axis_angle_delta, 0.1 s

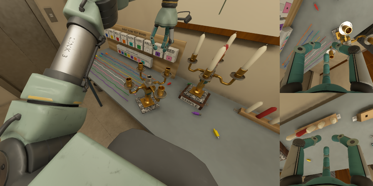R 538 -537 172, 12 -3 -99, -92 -37 -10, 34, tips 0 -25 147, 22 13 147, -22 13 146. L 584 150 311, -2 3 -100, -56 -83 -1, 36, tips 0 26 147, 22 -13 146, -22 -13 147. Base. Camera 98 32 498, 61 30 -73, 44 -90 0

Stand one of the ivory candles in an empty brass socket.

right position: 2.2 -4.5 -1.7; rotation: 0.02 -0.27 -0.96 3.9; gripper: 3.5; thumb: 0.0 0.0 -0.1; index: 0.0 0.0 0.0; middle: 0.0 0.0 0.0
left position: 0.0 0.0 0.0; gripper: 3.6; thumb: 0.0 0.0 0.0; index: -0.1 0.0 0.0; middle: 0.1 0.0 0.0
base: 0.0 0.0 0.0
